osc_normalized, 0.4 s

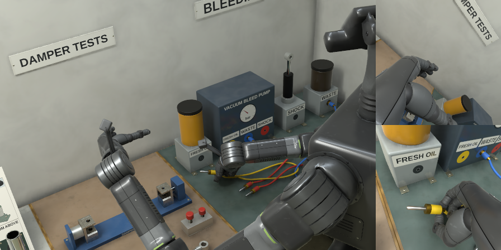R 542 -173 22, 33 20 -92, 33 -94 -9, 0, tips 16 43 107, 19 52 108, 6 44 65, -10 42 58, -21 41 53. L 589 142 387, 14 -97 -17, -96 -18 21, 96, tips 15 12 123, 21 -106 124, 4 -106 125, -13 -107 122, -28 -104 102. Base. Camera -274 889 1124, 55 -63 -54, -79 -61 -8

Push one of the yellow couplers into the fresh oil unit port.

[-0.040, 0.018, -0.044, -0.051, -0.062, 0.428, 1.00, -0.013, -0.057, 0.044, -0.019, 0.049, 0.038, 0.000, 0.007, -0.004, -0.005, 0.003, -0.007, -0.002, 0.000, -0.006, 0.000, 0.000, 0.000, 0.000, 0.000, 0.000, -1.00, 0.000, 0.000, 0.000, 0.000, 0.000, 0.000, 0.000, 0.000, 0.000, 0.000, 0.000, 0.000, 0.000, 0.000, 0.000, 0.000, 0.000, 0.000]
